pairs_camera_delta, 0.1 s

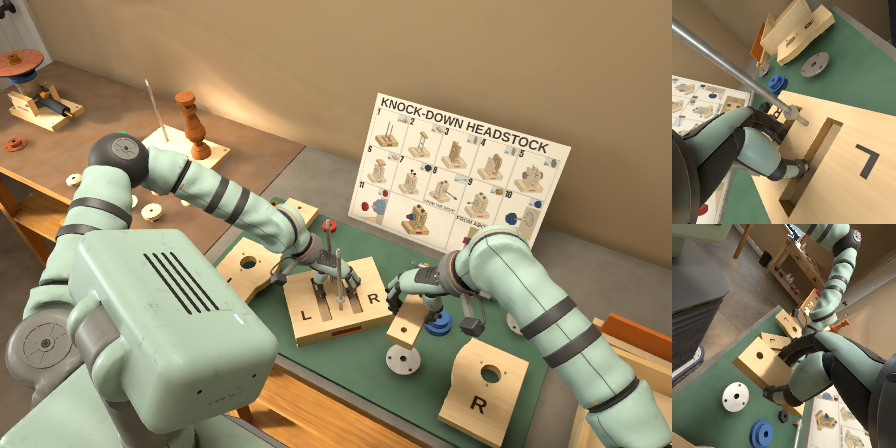R 121 139 797, 3 68 74, -87 -35 35, 37, tips 12 15 104, 21 65 105, 6 65 105. L 0 138 1034, 3 68 73, -100 -2 6, 38, tips 18 -14 105, 19 -67 105, 5 -63 105. Base. Camera 908, -3 -68 -74

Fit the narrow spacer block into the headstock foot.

R: position x=+0 y=+0 z=+0 grip=-14 thumb thumb_x=+1 thumb_y=+21 thumb_z=-5 index index_x=-1 index_y=-10 index_z=-2 middle middle_x=+0 middle_y=-10 middle_z=-3 | L: position x=-1 y=+5 z=-4 rotation rx=+0.4 ry=+9.1 rz=+10.0 grip=-15 thumb thumb_x=-13 thumb_y=-21 thumb_z=-5 index index_x=+1 index_y=+14 index_z=-2 middle middle_x=+0 middle_y=+8 middle_z=-2 | base forward=+0 left=+0 turn_left=+0.0
